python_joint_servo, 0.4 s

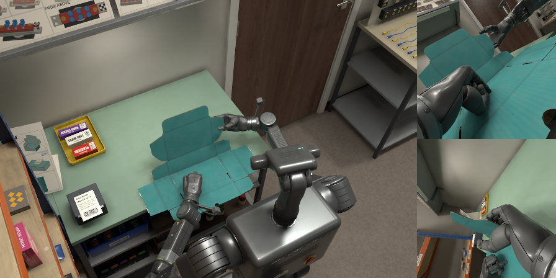R joints 34 12 1 64 95 -72 32, 574 -115 1027, -17 96 21, 91 23 -33, 44, tips 15 17 125, 21 77 125, 4 76 125, -12 77 121, -27 80 109. L joints 14 30 -49 106 -19 -22 51, 460 25 871, 54 -35 -76, -64 41 -65, 0, tips 21 -44 80, 17 -48 125, 6 -43 74, -10 -40 66, -22 -39 60. Torso joints 358. Base. Camera -396 459 2360, 54 -30 -78, -47 -88 2
right.servo_j([0.599, 0.208, 0.009, 1.109, 1.658, -1.252, 0.560])
right.gripper.move(0.044)
right.move_thumb(0.015, 0.017, 0.125)
right.move_index(0.021, 0.077, 0.125)
right.move_middle(0.004, 0.076, 0.125)
right.move_ring(-0.012, 0.077, 0.121)
right.move_little(-0.027, 0.080, 0.109)
left.servo_j([0.244, 0.520, -0.848, 1.850, -0.333, -0.391, 0.887])
left.gripper.move(0.000)
left.move_thumb(0.021, -0.044, 0.080)
left.move_index(0.017, -0.048, 0.125)
left.move_middle(0.006, -0.043, 0.074)
left.move_ring(-0.010, -0.040, 0.066)
left.move_little(-0.022, -0.039, 0.060)
torso.move(0.358)
base.move(0.000, 0.000, 0.000)

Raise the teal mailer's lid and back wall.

right.servo_j([0.429, 0.229, 0.042, 1.409, 1.664, -1.262, 0.375])
right.move_middle(0.005, 0.076, 0.125)
right.move_ring(-0.012, 0.076, 0.121)
right.move_little(-0.027, 0.079, 0.109)
left.servo_j([0.242, 0.506, -0.853, 1.813, -0.339, -0.387, 0.884])
left.move_thumb(0.022, -0.044, 0.080)
left.move_index(0.017, -0.046, 0.124)
left.move_middle(0.006, -0.043, 0.075)
